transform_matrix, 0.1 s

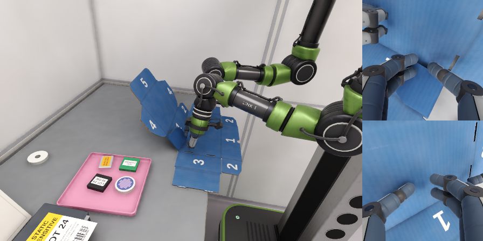R 426 -72 27, 8 47 -88, 7 88 47, 21, tips 0 -20 145, 12 19 147, -12 19 147. L 462 31 39, 25 -41 -88, -11 89 -45, 14, tips 0 16 145, 12 -15 147, -12 -16 147. Base. Camera 413 664 512, 11 -84 -53, -98 -17 6
right matrix: -0.994 0.070 0.084 0.426 0.101 0.878 0.467 -0.072 -0.041 0.473 -0.880 0.027; gripper: 0.021; thumb: 0.000 -0.020 0.145; index: 0.012 0.019 0.147; middle: -0.012 0.019 0.147
left matrix: -0.962 -0.115 0.246 0.462 -0.211 0.886 -0.412 0.031 -0.171 -0.449 -0.877 0.039; gripper: 0.014; thumb: 0.000 0.016 0.145; index: 0.012 -0.015 0.147; middle: -0.012 -0.016 0.147
base: 0.000 0.000 0.000

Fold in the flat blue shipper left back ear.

right matrix: -0.994 0.069 0.086 0.425 0.101 0.879 0.466 -0.073 -0.043 0.472 -0.880 0.023; gripper: 0.036; thumb: 0.000 -0.034 0.148
left matrix: -0.909 -0.280 0.308 0.444 -0.396 0.808 -0.435 0.069 -0.127 -0.518 -0.846 0.055; middle: -0.012 -0.017 0.147
